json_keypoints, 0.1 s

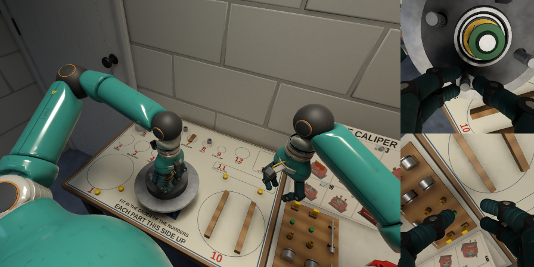R 423 -267 211, 0 0 -100, 55 84 0, 28, tips 0 -23 145, 12 22 146, -12 22 146. L 360 32 131, 0 1 -100, 91 -42 0, 12, tips 0 14 145, 12 -15 146, -12 -15 146. Base. Camera 24 -195 710, 68 28 -67, 42 -91 5
{"right": {"points": [424.0, -266.3, 330.7, 410.3, -286.7, 210.8, 436.6, -246.6, 210.6], "thumb": [0.0, -22.8, 145.3], "index": [11.5, 22.5, 146.5], "middle": [-11.5, 22.0, 146.3]}, "left": {"points": [360.1, 30.9, 251.2, 374.8, 25.1, 131.2, 345.5, 38.8, 131.3], "thumb": [0.0, 14.4, 144.5], "index": [11.5, -14.8, 145.7], "middle": [-11.5, -15.3, 145.9]}, "base": [0.0, 0.0, 0.000]}

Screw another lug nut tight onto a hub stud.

{"right": {"points": [424.1, -266.2, 330.6, 410.3, -286.7, 210.7, 436.7, -246.3, 210.5], "thumb": [0.0, -22.1, 145.4], "index": [11.5, 21.8, 145.9], "middle": [-11.5, 21.9, 146.2]}, "left": {"points": [360.3, 30.4, 251.9, 374.4, 23.5, 131.9, 346.3, 39.5, 132.0], "thumb": [0.0, 15.4, 144.5], "index": [11.5, -16.8, 145.7], "middle": [-11.5, -16.3, 145.9]}, "base": [-0.1, 0.0, 0.000]}
